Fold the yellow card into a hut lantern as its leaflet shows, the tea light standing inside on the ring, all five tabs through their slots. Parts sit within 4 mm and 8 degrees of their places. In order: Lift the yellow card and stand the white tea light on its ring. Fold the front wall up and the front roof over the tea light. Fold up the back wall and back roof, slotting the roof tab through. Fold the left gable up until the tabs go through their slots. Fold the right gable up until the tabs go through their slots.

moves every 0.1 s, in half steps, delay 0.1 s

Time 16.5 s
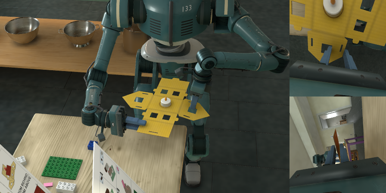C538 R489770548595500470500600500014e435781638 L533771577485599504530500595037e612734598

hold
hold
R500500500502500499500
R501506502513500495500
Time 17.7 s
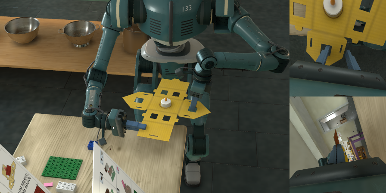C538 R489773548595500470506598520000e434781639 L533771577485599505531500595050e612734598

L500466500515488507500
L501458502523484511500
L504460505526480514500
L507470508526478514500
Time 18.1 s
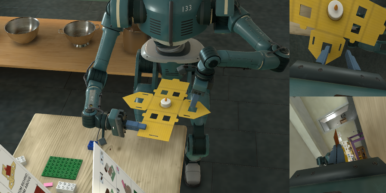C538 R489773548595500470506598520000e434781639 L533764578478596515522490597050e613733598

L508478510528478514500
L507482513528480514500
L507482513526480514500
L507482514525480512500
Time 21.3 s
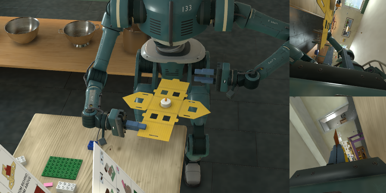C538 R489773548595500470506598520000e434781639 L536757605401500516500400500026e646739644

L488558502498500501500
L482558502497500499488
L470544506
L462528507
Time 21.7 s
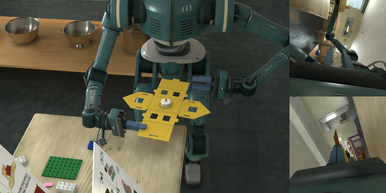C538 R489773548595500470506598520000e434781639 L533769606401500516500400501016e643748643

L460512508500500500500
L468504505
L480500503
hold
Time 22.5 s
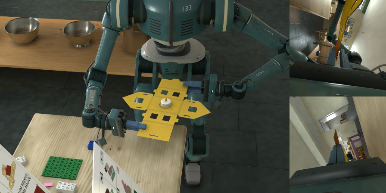C538 R489773548595500470506598520000e434781639 L525771607401500517500400501005e640753640

hold
hold
R499496498494500500500e508502497 L500496500506500498500
R499490496484500503500e509500495 L499492498512500498500
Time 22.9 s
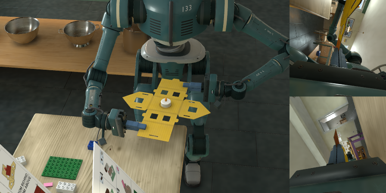C538 R489773548595500470505598519000e435781639 L525771607401501517499400500000e640752640

R498484494475500507500 L498486494518500496500
R498480494467500509500 L497484492523500494500
R499478496463500511500 L497482491525500493500
R499478498462500511500 L496482489527500493500
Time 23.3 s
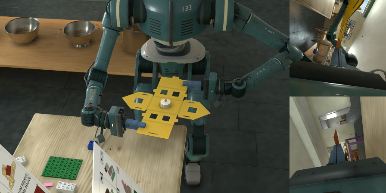C538 R488769547595501470498600497000e435780637 L524768606401503517495401485000e640750638

R500480500463500511500 L493482487527500493500
R501482502463500511500 L493482486527500493500
R501488502463500511500 L492488484529500492500
R499494503463500511500 L491496480533500493500
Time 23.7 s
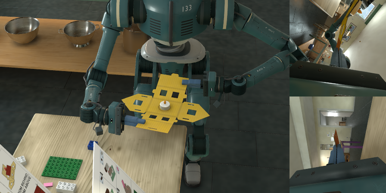C538 R488766547595501470489595470000e435780637 L523764603402506518488407465000e640747634

R499500503463500511500 L489500474535500492500
R499502504463500509500 L488502472535500490500
R500504506463500509500 L486502473535500490500
R501504508463500509500 L486504471535500490500
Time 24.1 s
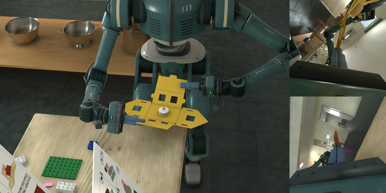C538 R487766547595501470482582446000e435780637 L521765598402509519481420443000e637747629

R501506508462500511500e512510509 L487504469535500492500
R501508510463500511500 L487506469535500492500
R505510513463500509500 L488508470535500490500e482494468
R504512518463500509500 L488510472537500489500e481492469
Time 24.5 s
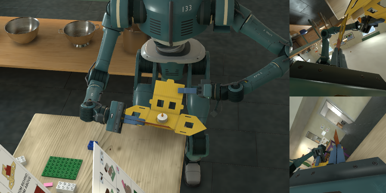C538 R488767550595502470476563426000e437782639 L518766591403512522476439425000e633746622

R505514521463502509500 L490512476537500491500
R507516525463502509500 L490516476537500491500
R507518525463500509500 L489516474537500491500
R507518525463500509500 L489518474537500491500
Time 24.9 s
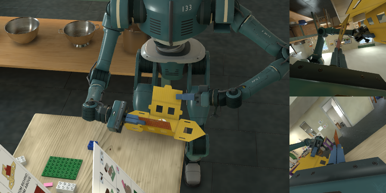C538 R489771555595502470471538412000e438785645 L516770586404514525471463411000e629745616

R507520527463500509500 L489522474537500491500
R509524526463500509500 L488522472537500491500
R509524526463500509500 L490522472537500491500
R509522525463500509500 L491520474537500491500
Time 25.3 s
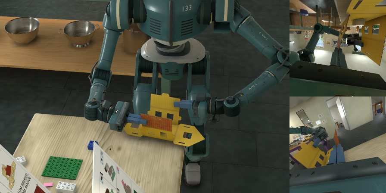C538 R490776560595502470470511405000e439788651 L514774580406515529469491405000e623746611

R507518521463502509500 L491518480537500491500
R506514517464502506500 L492514484537500491500
R506514517462500507500 L494514483537500491500
R505512515463500509500 L494514483538500493500
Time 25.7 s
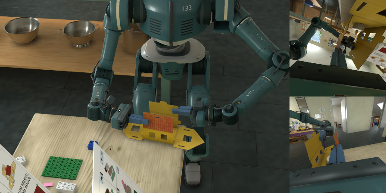C538 R492779564595501469470483406000e441790655 L513778576407515533470519406000e618746606

R504512511470500506500e515508512 L495512485538500493500
R503512508480500503500e514508510 L493510487537500491500
R501510504488502502500e508506506 L494508489537500491500
R501510502490502501500e506504504 L496506489540500492500
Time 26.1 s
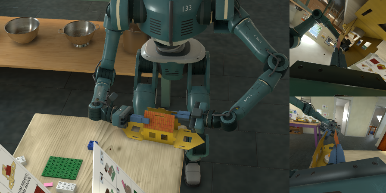C538 R492780566595500469471466411000e442791657 L512780573408514536473545415000e614746603

R500510500492500503500 L495506491540500492500
R501512502494500502500 L495506491537500491500
R500512500496502501500 L495506493530500494500
R500512500498502501500 L496504495522500497500
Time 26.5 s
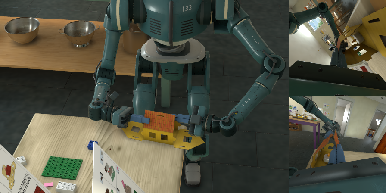C538 R492780567595500470472460413000e443791657 L512782572409512539478567429000e610746601

hold
hold
hold
R501510502498500501500 L499500503501500502500
R501510502494500500500 L499500504
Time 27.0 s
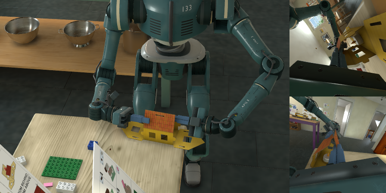C538 R492780567595500470472458414000e443791658 L511782571409511539479570432000e610746600

R500508500494502500500 L499500504504500501500
R499508498496502501500 L499502504508500499500
hold
R499508498500500500500
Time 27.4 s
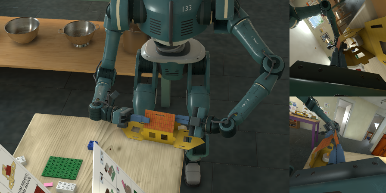C538 R492780567595499470473453416000e443791658 L512782572409511539481573434000e610746601

hold
hold
R500508500500502500500
hold
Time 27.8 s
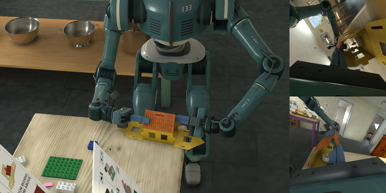C538 R492780567595499470473452416000e443791658 L512782572409511539481573434000e610746601

R500508500500502500500
R499508498500500500500 L498500501
R500508500498500501500
R500508500494502502500
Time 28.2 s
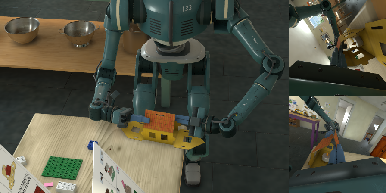C538 R492781567595499470474450417000e443791658 L512783572409511539481573434000e610746601

R501510502491502503500
R501510502488502502500 L498500501499500503500
R501510502486502503500
R501512504483502506500 L498498501
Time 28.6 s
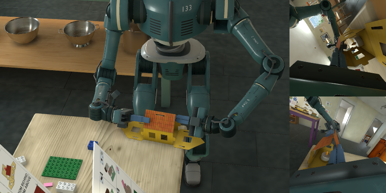C538 R493781568595499470474442422000e443792659 L512783572409511539480572434000e610746601

R501512504479500507500 L498498501499500503500
R501512504481500507500
R501510502489502504500
hold
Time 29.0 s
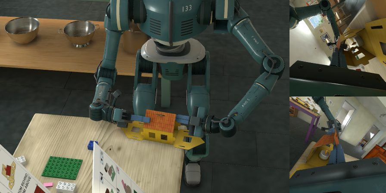C538 R493782569595499470478430432000e444792660 L512782572409512539480571433000e610746601

R499508498
hold
R499508498502502499514
hold
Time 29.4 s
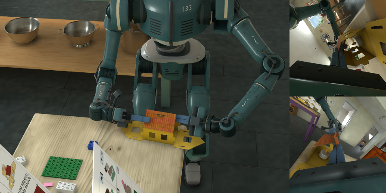C538 R493782569595499470478430432001e444792660 L512782573409512539480571433000e610746601

hold
hold
R498500501
R480500505
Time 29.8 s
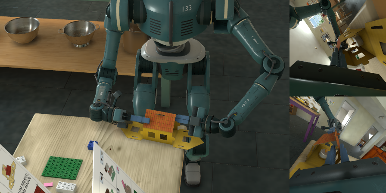C538 R493783569595499469477430432015e444792660 L511782573409511539480572433000e610746601

R462500511503500501516
R449498518508500499500
R447496523516500498500e473496520
R447494525525500498500 L500492500
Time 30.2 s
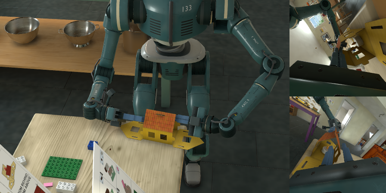C538 R483782572595500469477435428031e439791663 L511782572409511539480572433000e610746601

R449490524531502498500 L500482500
R451490523533502497500 L500466500
R454490525533502497500 L501452502
R454490525533502497500 L501438502
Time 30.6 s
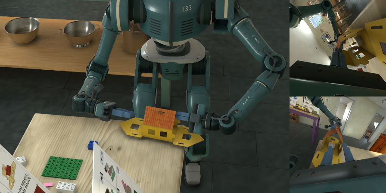C538 R473780577595506468474453415031e431789668 L511776573409511539480572433000e612743601

R453490523535502496500 L500430500
R453490523535502496500 L502426499500502500500
R457490522534502499500 L500428500
R468492518534502499500e474486511 L501434502
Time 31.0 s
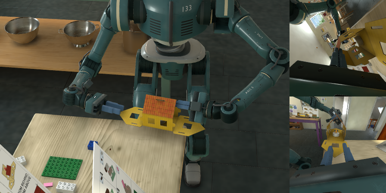C538 R463778582594512468472477407031e423786672 L511761572409511539480572433000e616736600

R481494511533502497500 L501446502
R495494504530502496500 L502460499
R503496501525502498500 L500474500
R504498499515500499500 L500488500
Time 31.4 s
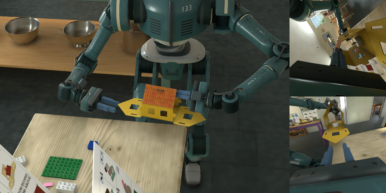C538 R461777584594517470470498405031e419784673 L512752572409511539480572433000e617732601

L500496500
hold
hold
R515500499500502500500
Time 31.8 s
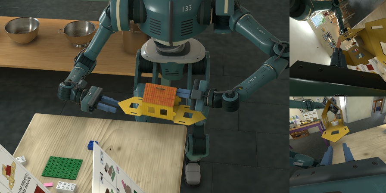C538 R461777583594518470470500405031e419783672 L512751572409511539480572433000e617731600

R528500496503502501500
R534498494
R531492491
R519480493501500504500
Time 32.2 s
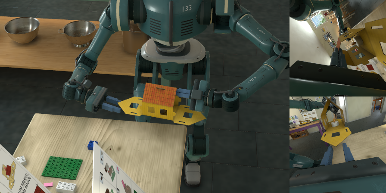C538 R467776582594518470469501405031e421784672 L511751572409511539480572433000e617731600

R508468497501500508500
R504456499504502518500
R508452497509500525500
R515450495511500530500e459464451
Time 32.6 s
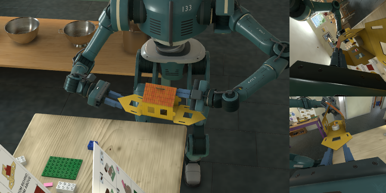C538 R469768582591530470469501405031e415780667 L511751573409511539479572433000e617731600

R521452493512500534500e466460438 Le499494498
R527454493512500534500
R528460490509500533500
R532470489508500529500
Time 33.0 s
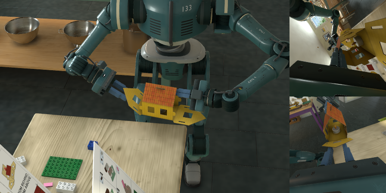C538 R474759580581553474469501405031e408771653 L512751572409511539479571433000e617731600

R532474489509500525500
R533480491507500521500
R531486491506500517500
R529490492505500515500
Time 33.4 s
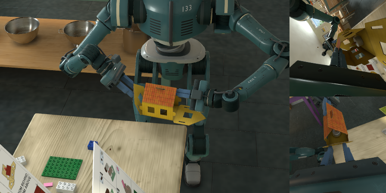C538 R481754578571567477469501405031e410764640 L512751572409511539480572433000e617731600

R525492491505500513500
R521496493504500511500
R519498493503500509500
R515498495503498508500
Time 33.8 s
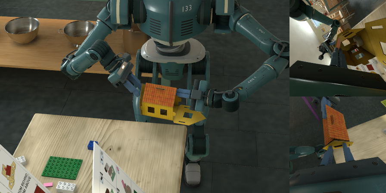C538 R485753576565573479468501405031e413761632 L512751572409511539480572433000e617731600

R513498495
R508500499501500502500
R504500501500500500540
R500498500498500501540
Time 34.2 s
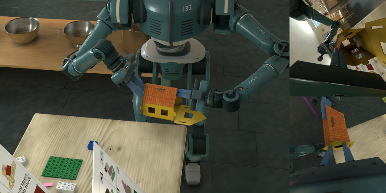C538 R487753576563575480469501405036e414760630 L512751572409511539480572433000e618731600

R496496501499500498540
R494494502499500498540
R492494503500500500540
R496494501501500502540
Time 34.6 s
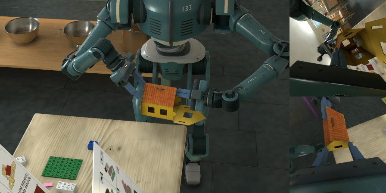C538 R486752576563575480469501405072e413759630 L511751573409511539480572433000e617731600

R502494499501500502538
R508496497
R513500495501500502500
R520506495
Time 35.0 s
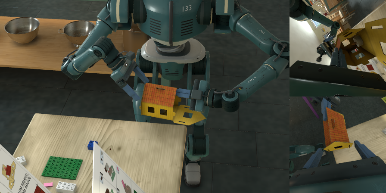C538 R487752576562576480468501405108e414759628 L511751573409511539480572433000e617731600

R523512494
R521514493
R517512494
hold
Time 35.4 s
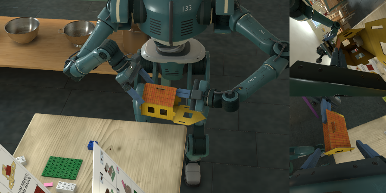C538 R491754574562576480469501405110e417760627 L511751572409511539480572433000e617731600

R504502499
hold
R500500500
R498502501e504506501
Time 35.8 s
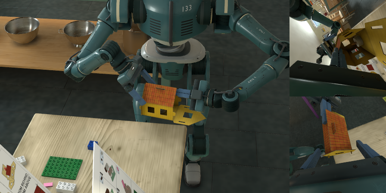C538 R492754574562576480469501405110e417760626 L512751572409511539480572433000e617731600

R498510501
R500520500
R502530499
R500534500
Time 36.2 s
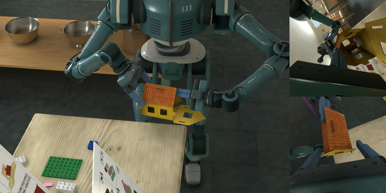C538 R492758574562576480469501405110e417762628 L512751572409511539480572433000e617731600

R500532500
R500526500
R500514500
hold
